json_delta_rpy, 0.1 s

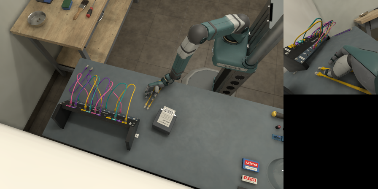R 479 479 864, 9 93 -36, 100 -10 -1, 12, tips 14 28 124, 15 65 125, 6 43 75. Base. Camera 333 930 2090, 15 -35 -93, -96 -28 -5

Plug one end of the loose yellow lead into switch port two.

{"arm": {"position": {"x": 2.4, "y": 9.5, "z": -1.2}, "rotation": {"roll": 0.2, "pitch": -0.3, "yaw": 0.5}}}
